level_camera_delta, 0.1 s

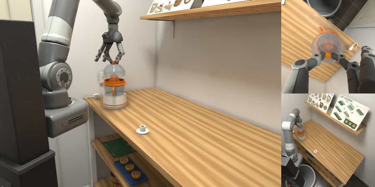R -160 144 1280, -1 100 0, -88 0 48, 16, tips 0 -21 175, 30 108 170, 0 18 178, -30 95 176. Camera 434, 0 26 96, 100 -1 0

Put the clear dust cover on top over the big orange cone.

R500524500501500501485t500510497i500500500m500483494r500500500
